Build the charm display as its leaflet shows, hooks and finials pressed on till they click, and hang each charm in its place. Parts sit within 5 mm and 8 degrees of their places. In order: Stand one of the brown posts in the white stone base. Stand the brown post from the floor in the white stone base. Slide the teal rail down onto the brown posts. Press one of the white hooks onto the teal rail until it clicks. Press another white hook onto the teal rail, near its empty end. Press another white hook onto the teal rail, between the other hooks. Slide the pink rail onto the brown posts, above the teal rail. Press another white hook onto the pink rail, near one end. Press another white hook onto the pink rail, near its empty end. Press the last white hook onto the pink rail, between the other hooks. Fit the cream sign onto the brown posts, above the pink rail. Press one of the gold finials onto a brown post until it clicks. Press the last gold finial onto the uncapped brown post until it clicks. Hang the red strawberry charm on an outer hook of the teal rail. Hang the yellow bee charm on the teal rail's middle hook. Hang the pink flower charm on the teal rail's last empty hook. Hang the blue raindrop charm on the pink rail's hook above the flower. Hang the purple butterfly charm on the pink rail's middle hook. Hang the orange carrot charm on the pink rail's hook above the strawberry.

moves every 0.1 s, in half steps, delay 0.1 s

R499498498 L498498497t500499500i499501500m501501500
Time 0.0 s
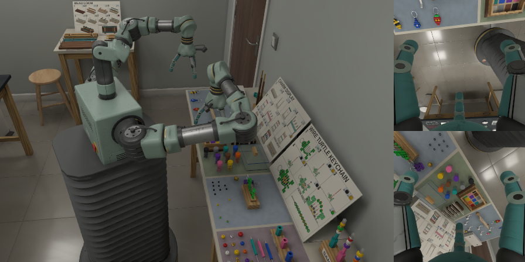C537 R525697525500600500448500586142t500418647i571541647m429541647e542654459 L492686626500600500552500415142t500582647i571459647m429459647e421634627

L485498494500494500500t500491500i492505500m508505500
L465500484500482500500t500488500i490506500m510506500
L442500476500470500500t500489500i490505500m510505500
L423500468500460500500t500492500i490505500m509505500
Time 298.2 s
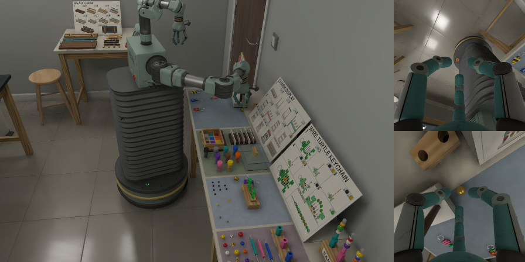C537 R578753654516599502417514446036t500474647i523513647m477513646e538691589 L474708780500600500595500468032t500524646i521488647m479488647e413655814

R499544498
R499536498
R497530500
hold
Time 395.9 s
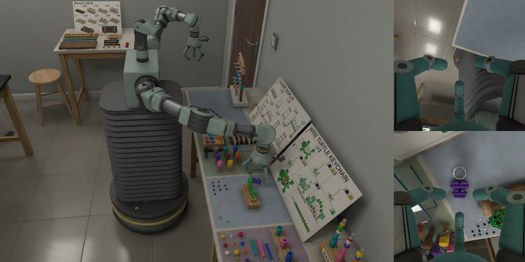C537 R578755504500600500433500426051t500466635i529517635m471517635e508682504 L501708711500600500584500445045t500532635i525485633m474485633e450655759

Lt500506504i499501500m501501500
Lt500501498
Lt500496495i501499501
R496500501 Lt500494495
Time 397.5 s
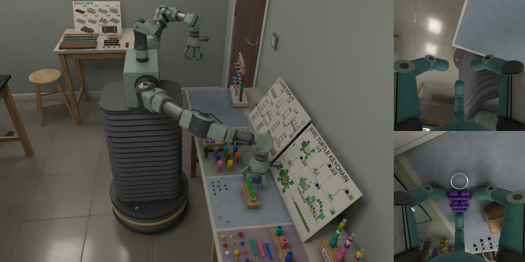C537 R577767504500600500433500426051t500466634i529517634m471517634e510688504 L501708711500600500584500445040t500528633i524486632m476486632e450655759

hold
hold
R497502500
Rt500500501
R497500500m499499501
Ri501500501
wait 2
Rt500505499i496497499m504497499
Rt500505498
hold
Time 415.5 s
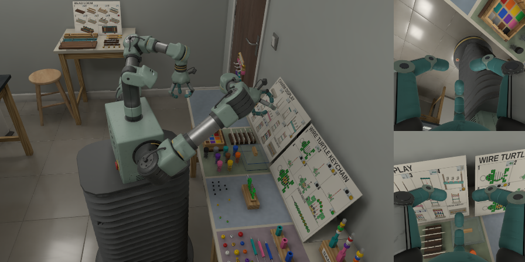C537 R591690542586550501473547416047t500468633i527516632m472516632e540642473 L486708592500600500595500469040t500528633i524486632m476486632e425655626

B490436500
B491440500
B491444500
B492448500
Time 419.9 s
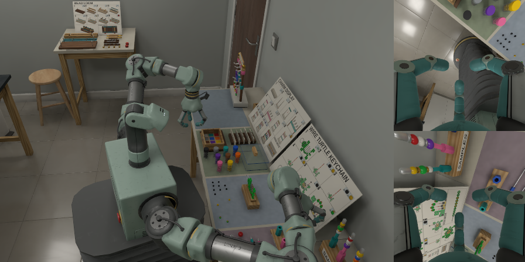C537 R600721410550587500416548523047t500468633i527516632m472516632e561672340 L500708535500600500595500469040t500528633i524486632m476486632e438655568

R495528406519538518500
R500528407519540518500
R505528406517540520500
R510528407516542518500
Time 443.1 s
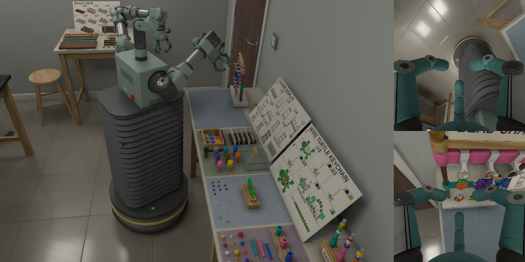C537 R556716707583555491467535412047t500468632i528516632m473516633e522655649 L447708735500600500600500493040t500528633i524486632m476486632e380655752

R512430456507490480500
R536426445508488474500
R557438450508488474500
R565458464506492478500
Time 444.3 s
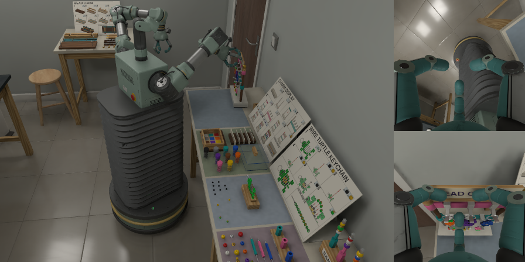C537 R573701698593538502483546413047t500469632i528516632m473516633e530645635 L448708735500600500600500493040t500528633i524486632m476486632e380655752

R520498497
R519498496
R513498498
hold
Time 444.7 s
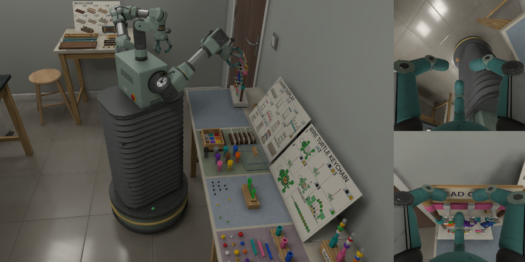C537 R577701698593538502483546413047t500469632i527516632m473516633e531646634 L448708735500600500600500493040t500528633i524486632m476486632e380655752

R496498498
R490498497
R485498496
R482498496
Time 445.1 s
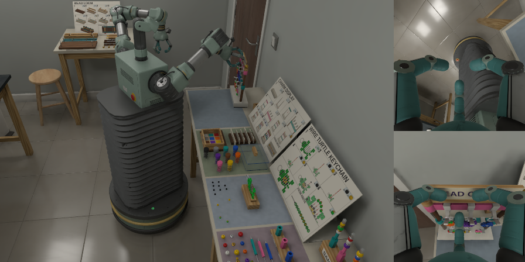C537 R576701698593538502483546413047t500469632i527516632m473516633e531646634 L448708735500600500600500493040t500528633i524486632m476486632e380655752

R482496496
R482496496
R483496498
R483498498
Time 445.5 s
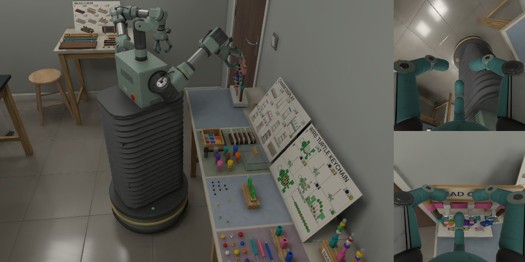C537 R573701698593538502483546413047t500469632i527516632m473516633e529645635 L448708735500600500600500493040t500528633i524486632m476486632e380655752

R488498497
hold
hold
hold
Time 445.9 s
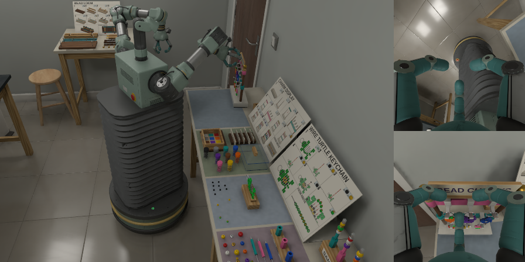C537 R571701698593538502483546413047t500469632i527516632m473516633e529645635 L448708735500600500600500493040t500528633i524486632m476486632e380655752

R492496496
R482496496
R463494498
R449488498
R428474501
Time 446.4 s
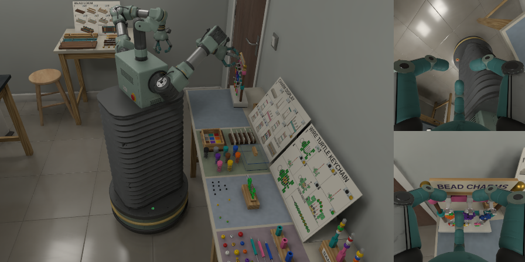C537 R568700698593538502483546413047t500469632i527516632m473516633e528644636 L448708735500600500600500493040t500528633i524486632m476486632e380655752

R416458501
R402446499
R396444495
R394442492
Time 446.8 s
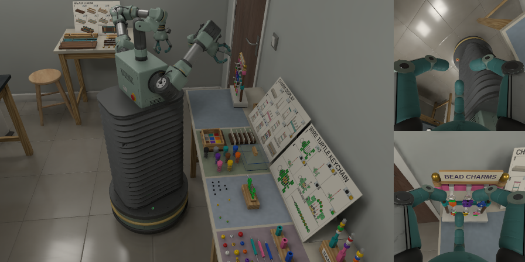C537 R551693698593538503484546413047t500469632i527516632m473516633e517636638 L448708735500600500600500493040t500528633i524486632m476486632e380655752

R397444492
R410450493
R427460492
R455474494
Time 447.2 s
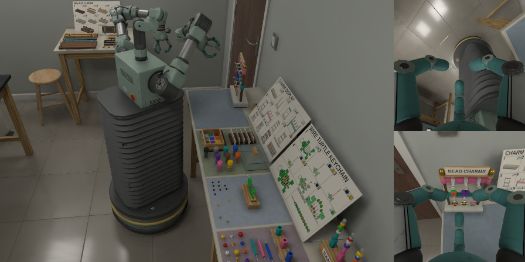C537 R535685697593537502484546413047t500469632i527516632m473516633e507628639 L447708735500600500600500493040t500528633i524486632m476486632e380655752

hold
hold
hold
hold
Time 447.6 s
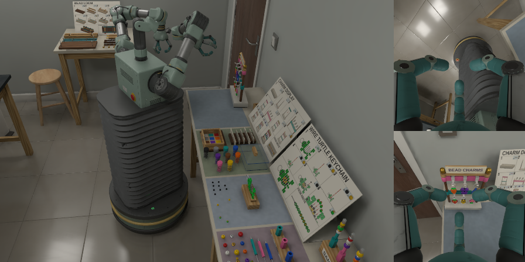C537 R533683697593538502483546413047t500469632i527516632m473516633e505627639 L448708735500600500600500493040t500528633i524486632m476486632e380655752

hold
hold
hold
hold
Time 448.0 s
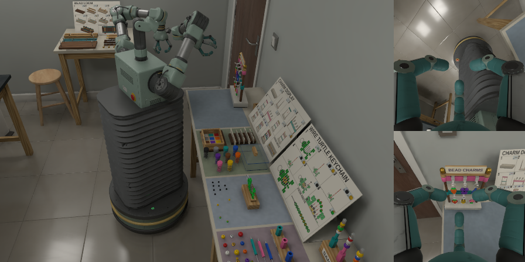C537 R533683697593538502483546413047t500469632i527516632m473516633e505627639 L448708735500600500600500493040t500528633i524486632m476486632e380655752

hold
hold
hold
hold
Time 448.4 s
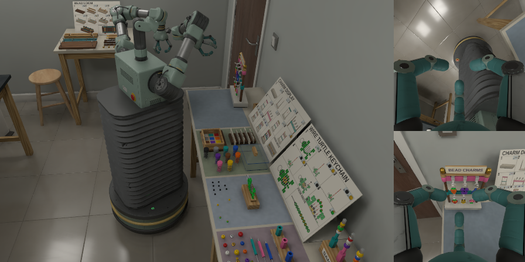C537 R533683697593538502483546413047t500469632i527516632m473516633e505627639 L448708735500600500600500493040t500528633i524486632m476486632e380655752

done
